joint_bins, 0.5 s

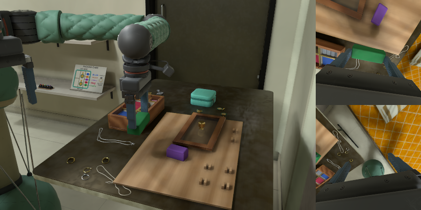R joints 100 34 -86 100 99 -97 67, 772 -67 247, 0 0 -100, 0 -100 0, 110. L joints 89 52 -86 105 89 -93 84, 775 267 116, 1 0 -100, 51 -86 0, 95. Torso joints 501. Camera 1320 -184 441, -67 64 -38, 70 72 -1

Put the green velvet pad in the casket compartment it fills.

129 128 128 127 129 127 127 255 130 176 127 163 132 130 104 200 124
